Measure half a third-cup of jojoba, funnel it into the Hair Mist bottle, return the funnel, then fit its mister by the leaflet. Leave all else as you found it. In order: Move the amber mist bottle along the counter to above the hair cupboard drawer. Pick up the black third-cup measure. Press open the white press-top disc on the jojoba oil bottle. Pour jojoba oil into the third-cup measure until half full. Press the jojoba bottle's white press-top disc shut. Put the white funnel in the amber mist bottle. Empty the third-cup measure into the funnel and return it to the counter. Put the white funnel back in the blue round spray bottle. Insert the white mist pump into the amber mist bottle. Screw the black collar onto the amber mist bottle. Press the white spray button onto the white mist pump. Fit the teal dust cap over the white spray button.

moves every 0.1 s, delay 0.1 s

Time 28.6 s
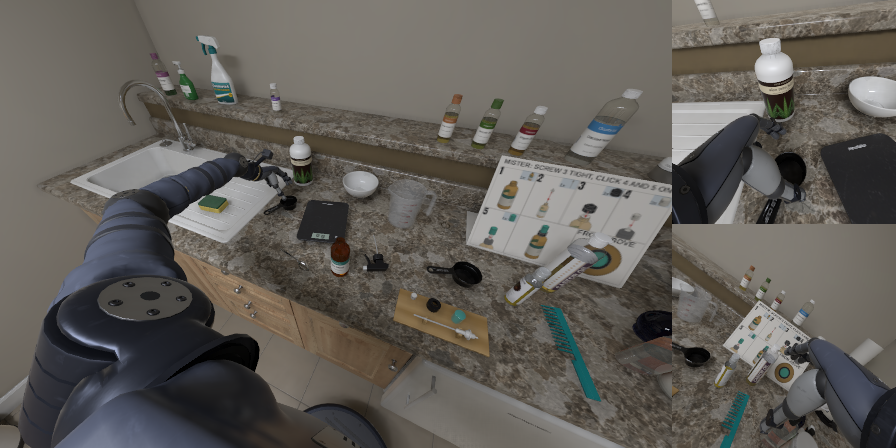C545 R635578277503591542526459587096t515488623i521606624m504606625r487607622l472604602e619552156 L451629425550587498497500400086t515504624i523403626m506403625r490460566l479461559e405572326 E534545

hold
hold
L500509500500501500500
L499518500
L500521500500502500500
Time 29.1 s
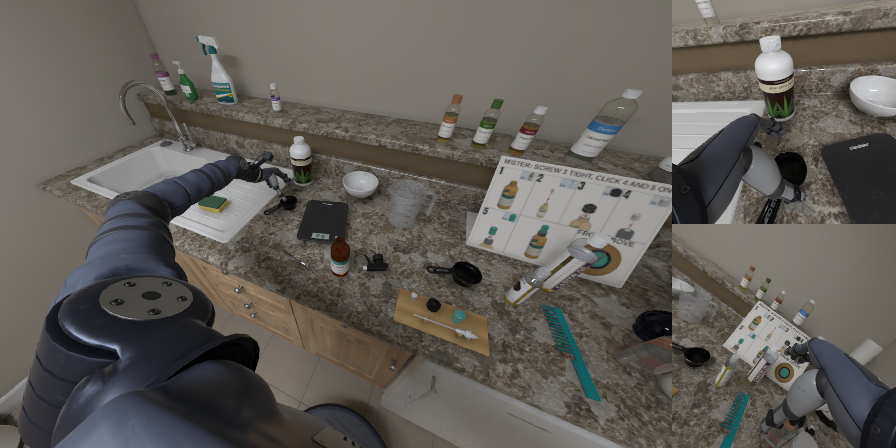C545 R635578277503591542526459587096t515488623i521606624m504606625r487607622l472604602e619552156 L450632425550587499497500400086t515504624i523403626m506403625r490460566l479461559e405573326 E534545

L500521501
L500519500
L500516500
L500515500
L500513500
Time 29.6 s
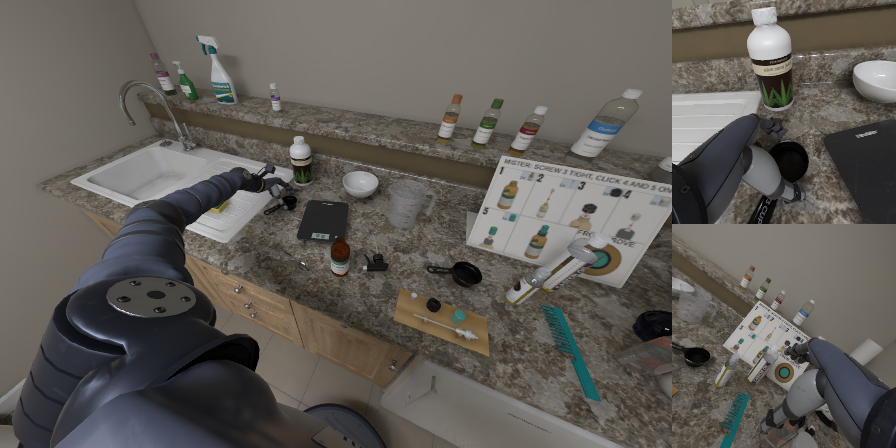C545 R635578277503591542526459587096t515488623i521606624m504606625r487607622l472604602e619552156 L451642425550587498496500400086t515504624i523403626m506403625r490460566l479461559e410579327 E534545

L500507500
hold
hold
L500500499t500496500i500503500m500504500
Lt500488500i500511500m500512500
Lt500488500i500511500m500512500
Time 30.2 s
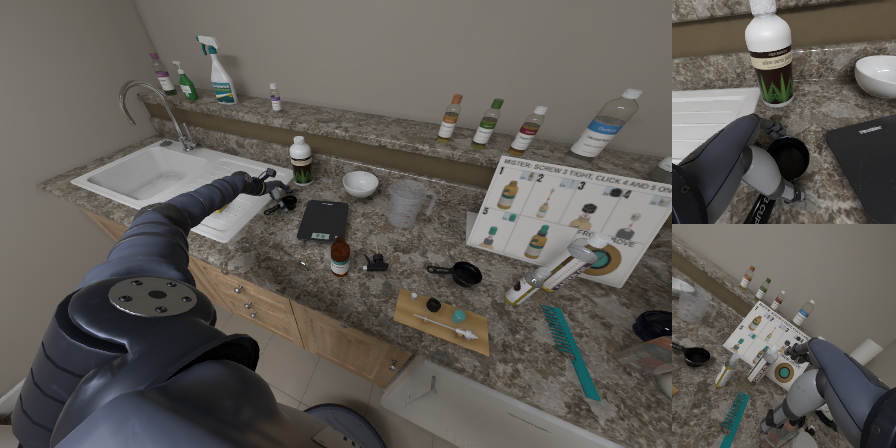C545 R635578277503591542526459587096t515488623i521606624m504606625r487607622l472604602e619552156 L450645425550587498496500400084t515503624i523404626m506404625r490460566l479461559e411581327 E534545

Lt500489500i500510500m500511500
Lt500496500i500503500m500505500
Lt500501500i500499500m501500500
Lt500493500i500502500m500502500r500500499
Lt501486499i500505500m500506499r500500497l500500497
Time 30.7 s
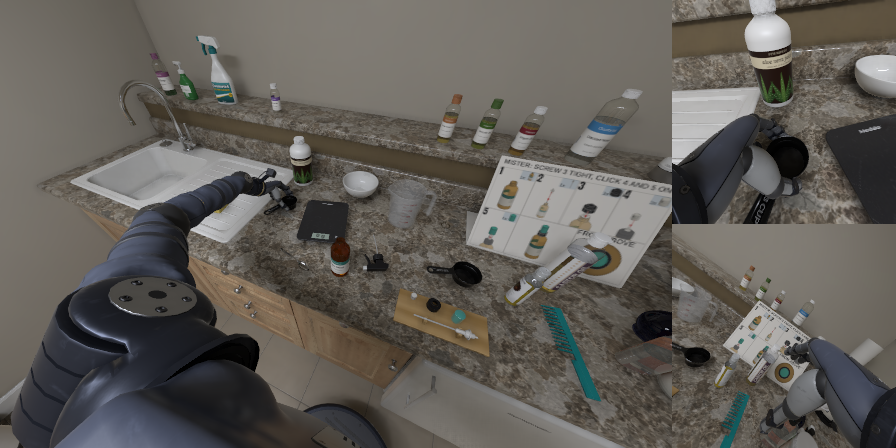C545 R635578277503591542526459587096t515488623i521606624m504606625r487607622l472604602e619552156 L450645425550587498496500400062t515492624i523415626m506416625r490460566l479461559e411581327 E534545

L500499500t501482498i500508499m500508498
L500492500m500508498r500500497
L500485500t501483498i499510499m500511498r500500497l501499498
L500480500r500500497l501499498
L500477500r500500497l500499498
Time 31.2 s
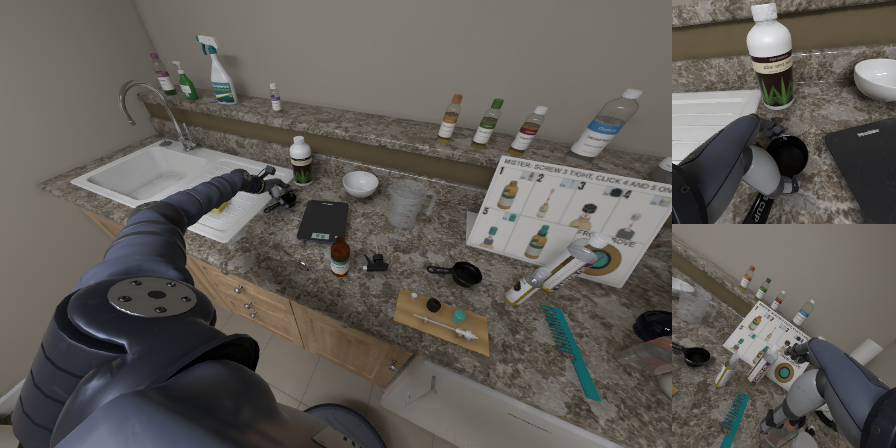C545 R635578277503591542526459587096t515488623i521606624m504606625r487607622l472604602e619552156 L450643425550587498496500400057t515489624i524416625m506417625r490460562l479460556e410579326 E534545

L500473500r500500497l500500498
L500471500
L500474500r500499498l500499498e493485499
L500480500
L501489500
